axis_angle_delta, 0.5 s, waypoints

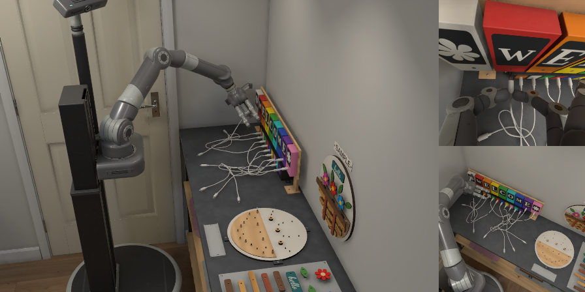R 737 373 980, 55 -11 -83, -5 -99 11, 4, tips 0 -16 159, 30 125 157, 0 11 160, -30 124 157. Base. Camera 215 -1890 2144, 13 85 -50, 99 -16 -1

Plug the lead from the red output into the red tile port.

position: 1.2 0.0 0.0; rotation: -0.04 0.07 1.00 0.5; gripper: 0.0; thumb: 0.0 1.1 -0.7; index: 0.0 0.1 -0.1; middle: 0.0 -1.5 -0.9; ring: 0.0 0.2 -0.2
